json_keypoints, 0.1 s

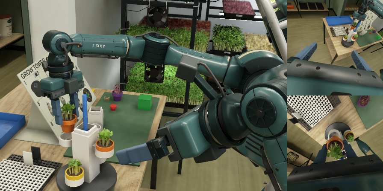R 587 -154 252, -9 8 -99, -63 -78 0, 49. L 384 271 439, 63 -54 -56, -66 -75 0, 110. Base. Camera 424 759 737, -5 -91 -41, -100 3 4
{"right": {"points": [598.1, -163.4, 371.6, 608.7, -127.1, 252.6, 565.3, -180.6, 252.3]}, "left": {"points": [308.8, 335.8, 506.3, 341.3, 221.7, 438.8, 426.7, 319.8, 439.4]}, "base": [0.0, 0.0, 0.000]}

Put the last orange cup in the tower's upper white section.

{"right": {"points": [598.2, -162.8, 361.5, 608.6, -127.2, 242.6, 566.2, -179.3, 242.2]}, "left": {"points": [308.9, 335.8, 506.3, 341.3, 221.7, 438.8, 426.7, 319.7, 439.4]}}
